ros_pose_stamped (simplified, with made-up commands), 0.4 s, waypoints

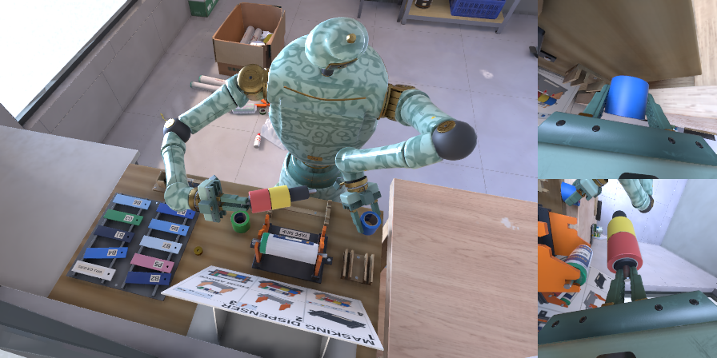R 566 -149 210, 3 97 23, -45 -19 87, 11. L 458 210 41, 57 46 -68, -65 76 -3, 58. Base. Camera 967 43 956, -55 -16 -82, -24 97 -3
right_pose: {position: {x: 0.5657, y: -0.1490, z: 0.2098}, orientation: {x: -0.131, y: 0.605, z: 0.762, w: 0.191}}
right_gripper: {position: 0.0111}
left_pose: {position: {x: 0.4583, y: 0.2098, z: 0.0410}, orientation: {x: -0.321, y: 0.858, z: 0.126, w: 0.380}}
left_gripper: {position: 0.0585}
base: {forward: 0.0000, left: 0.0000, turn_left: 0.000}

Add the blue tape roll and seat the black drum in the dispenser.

right_pose: {position: {x: 0.5659, y: -0.1491, z: 0.2103}, orientation: {x: -0.129, y: 0.604, z: 0.763, w: 0.190}}
right_gripper: {position: 0.0000}
left_pose: {position: {x: 0.4576, y: 0.1778, z: 0.0786}, orientation: {x: -0.495, y: 0.838, z: 0.048, w: 0.225}}
left_gripper: {position: 0.0486}
base: {forward: 0.0001, left: 0.0001, turn_left: 0.000}
